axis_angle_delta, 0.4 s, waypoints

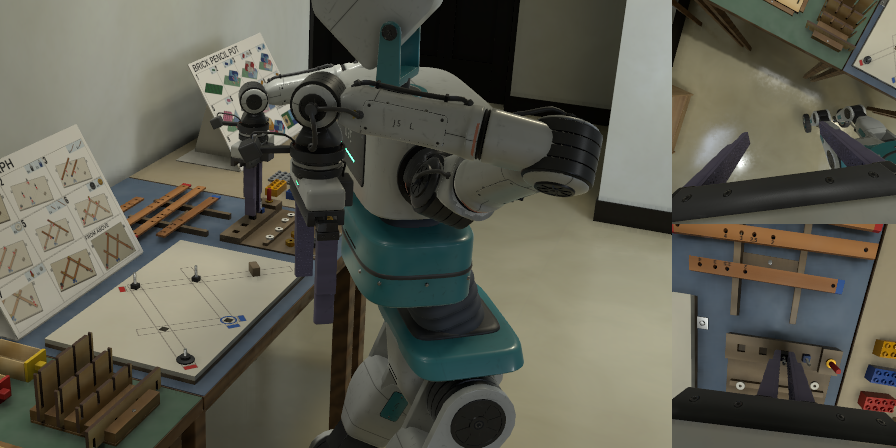R 231 -571 41, 0 0 -100, -55 -83 0, 13. L 282 403 321, 0 0 -100, 0 -100 0, 128. Base. Camera 530 1625 942, -20 -90 -39, -98 20 4

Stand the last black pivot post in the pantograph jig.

right position: 1.7 3.8 5.3; rotation: 0.36 0.92 -0.14 0.1; gripper: 0.0
left position: 0.0 0.0 0.0
base: 0.0 0.0 0.0
